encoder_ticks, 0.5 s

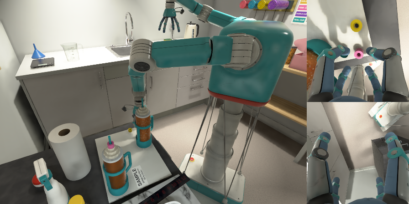R joints 93 45 -52 75 95 -115 -37, 511 -198 502, 0 0 -100, 0 100 0, 126, tips 0 -73 123, 72 0 123, 0 72 123, -72 0 123. L joints 82 42 -124 85 -86 43 50, 439 285 52, -5 9 -99, 99 -13 -7, 49, tips 0 31 123, 30 0 123, 0 -31 123, -31 0 123. Torso joints 488. Base. Camera 3 889 662, 43 -74 -53, -87 -50 0
3110,2562,1453,2906,3124,738,1621,126,0,-73,123,72,0,123,0,72,123,-72,0,123,2976,2523,640,3019,1074,2539,2621,49,0,31,123,30,0,123,0,-31,123,-31,0,123,488,0,0,2048

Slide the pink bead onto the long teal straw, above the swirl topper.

3110,2561,1453,2906,3124,738,1622,126,0,-73,123,72,0,123,0,72,123,-72,0,123,2943,2498,639,2979,1061,2524,2621,33,0,23,123,19,0,123,0,-22,123,-24,0,123,488,0,0,2048
